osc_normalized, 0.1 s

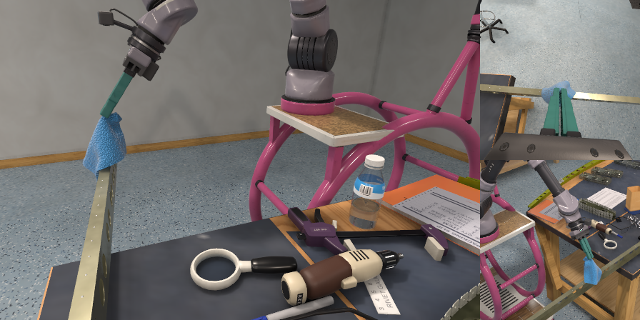R 837 99 1088, 59 -2 -81, -3 -100 0, 3. Camera 801 745 1231, -34 -85 -39, -93 37 1

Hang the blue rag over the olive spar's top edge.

[-0.027, 0.001, -0.088, 0.000, 0.000, 0.000, 1.00]
